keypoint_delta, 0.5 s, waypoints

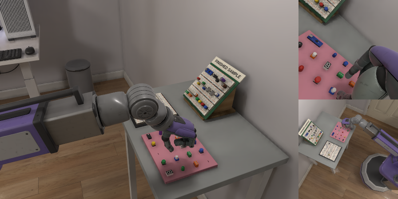R 82 507 507, 1 100 1, 93 -2 36, 11, tips 15 26 122, 15 69 123, 6 36 87, -9 31 78, -18 32 70. Camera 1379, 0 56 83, 100 1 0

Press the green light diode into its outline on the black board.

R516527461501500500493501496t500499500i500500500m500500500r500499499l501501500
